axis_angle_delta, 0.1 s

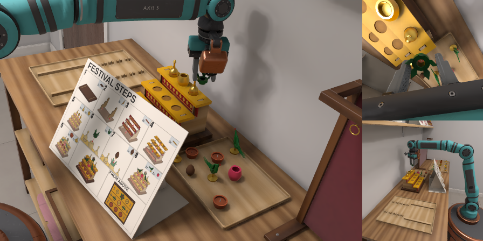R 786 174 991, 1 -1 -100, 99 -11 1, 45. Base. Camera 457 -769 1543, 23 78 -59, 97 -21 10

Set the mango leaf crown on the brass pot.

position: -1.9 5.7 3.0; rotation: 0.11 0.11 0.99 4.6; gripper: 3.6
base: 0.0 0.0 0.0
